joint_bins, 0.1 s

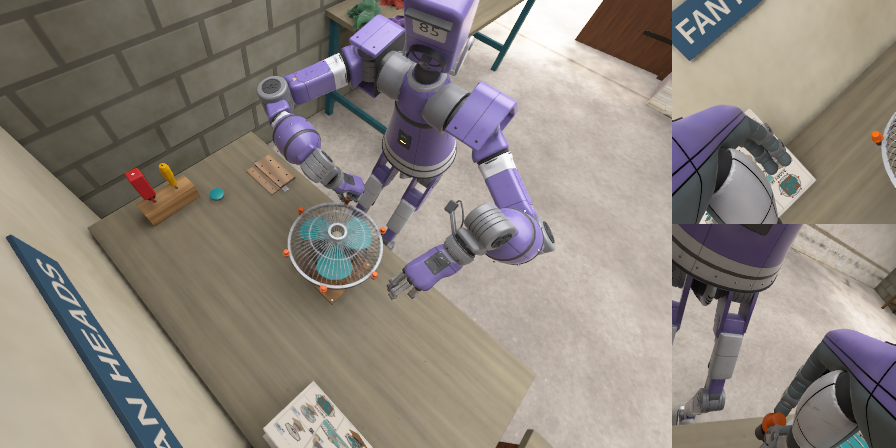R joints 93 29 -85 107 113 -79 -71, 313 4 203, -2 0 -100, -82 57 1, 3, tips 15 33 124, 16 57 125, 7 45 63, -10 42 56. L joints 56 62 -8 115 69 -88 14, 478 320 359, 10 -3 -99, -96 25 -10, 64, tips 15 -7 124, 24 -86 125, 7 -87 125, -10 -40 66. Torso joints 492. Base. Camera 806 340 1040, -41 -30 -86, -70 71 8

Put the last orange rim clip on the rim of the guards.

127 128 128 128 127 128 128 0 128 128 128 128 128 128 128 128 128 128 128 128 128 128 128 128 128 128 128 172 128 128 128 128 128 128 128 128 128 128 128 128 128 128 128 128
